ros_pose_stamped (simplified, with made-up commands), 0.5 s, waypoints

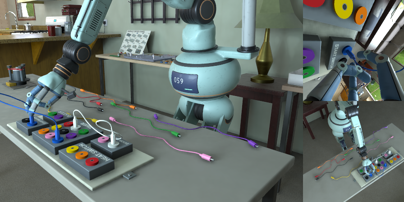R 667 -141 785, 67 -9 -74, 73 -14 67, 29, tips 0 28 102, 18 8 144, -18 8 144. Base. Camera 977 730 1068, -67 -68 -28, -71 70 -1
pose: {position: {x: 0.6675, y: -0.1408, z: 0.7847}, orientation: {x: 0.716, y: 0.598, z: 0.244, w: 0.265}}
gripper: {position: 0.0290}
thumb: {thumb_x: 0.0000, thumb_y: 0.0280, thumb_z: 0.1022}
index: {index_x: 0.0181, index_y: 0.0076, index_z: 0.1438}
middle: {middle_x: -0.0183, middle_y: 0.0079, middle_z: 0.1435}
base: {forward: 0.0000, left: 0.0000, turn_left: 0.000}

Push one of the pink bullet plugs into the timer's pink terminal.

pose: {position: {x: 0.6670, y: -0.1405, z: 0.7844}, orientation: {x: 0.712, y: 0.601, z: 0.245, w: 0.267}}
gripper: {position: 0.0232}
thumb: {thumb_x: 0.0000, thumb_y: 0.0279, thumb_z: 0.1021}
index: {index_x: 0.0131, index_y: 0.0079, index_z: 0.1469}
middle: {middle_x: -0.0131, middle_y: 0.0074, middle_z: 0.1467}
base: {forward: -0.0005, left: -0.0001, turn_left: 0.000}
